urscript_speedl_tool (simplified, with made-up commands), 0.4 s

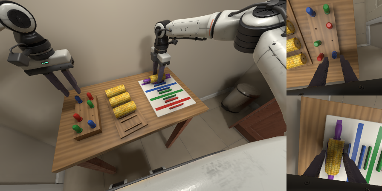R 87 388 495, 0 100 0, 37 0 -93, 54. L -310 312 298, 1 100 0, -93 1 -37, 34. Base. Head -16 49. Camera 421, 0 75 66, 100 0 0

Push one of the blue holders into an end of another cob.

right: speedl(in_tool([-0.003, 0.003, -0.070, 0.00, 0.00, -0.01]), a=5)
right: rq_move(147)
left: speedl(in_tool([0.000, 0.000, 0.000, 0.00, 0.00, 0.00]), a=5)
left: rq_move(186)
set_base([0.000, 0.000, 0.000])
set_head([0.00, 0.00])
